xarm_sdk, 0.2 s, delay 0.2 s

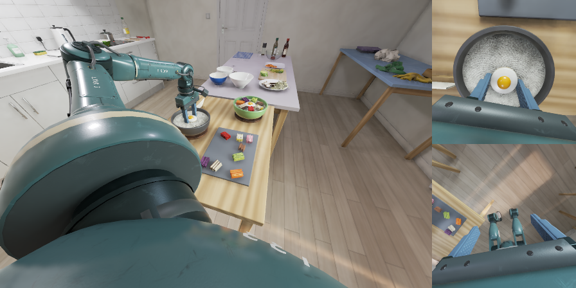R 410 -73 350, 0 0 -100, 0 -100 0, 110. L 339 626 78, 1 0 -100, -91 -41 -1, 54. Base. Head 53 43. Camera 79 67 463, 44 59 -68, 80 -60 0
right.set_servo_cartesian([410.1, -72.6, 349.9, -180.0, 0.0, 0.0])
right.set_gripper_position(850)
left.set_servo_cartesian([339.1, 625.7, 77.8, -179.5, -0.3, -66.1])
left.set_gripper_position(414)
base.move(0.0, 0.0, 0.0)
head.move(53.4, 43.0)

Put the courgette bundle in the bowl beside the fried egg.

right.set_servo_cartesian([410.1, -72.6, 350.0, -180.0, 0.0, 0.0])
left.set_servo_cartesian([339.0, 625.6, 78.3, -179.1, -0.1, -66.1])
left.set_gripper_position(547)
base.move(0.0, -0.1, 0.0)
